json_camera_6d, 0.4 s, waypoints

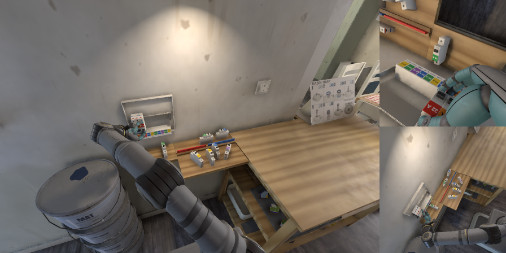R -227 2 733, 24 -57 78, 14 82 55, 40, tips 19 15 104, 18 68 105, 4 67 104. Base. Head -17 38. Camera 1526, 0 -79 -62
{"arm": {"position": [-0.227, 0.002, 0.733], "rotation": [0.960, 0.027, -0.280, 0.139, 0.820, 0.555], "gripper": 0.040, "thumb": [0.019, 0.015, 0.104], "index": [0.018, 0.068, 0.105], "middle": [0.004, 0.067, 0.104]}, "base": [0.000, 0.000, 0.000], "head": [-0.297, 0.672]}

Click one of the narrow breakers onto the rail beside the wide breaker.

{"arm": {"position": [-0.225, 0.001, 0.734], "rotation": [0.968, 0.082, -0.237, 0.071, 0.816, 0.574], "gripper": 0.025, "thumb": [0.014, 0.027, 0.102], "index": [0.018, 0.057, 0.104], "middle": [0.004, 0.061, 0.104]}, "base": [0.000, 0.000, 0.000], "head": [-0.294, 0.671]}
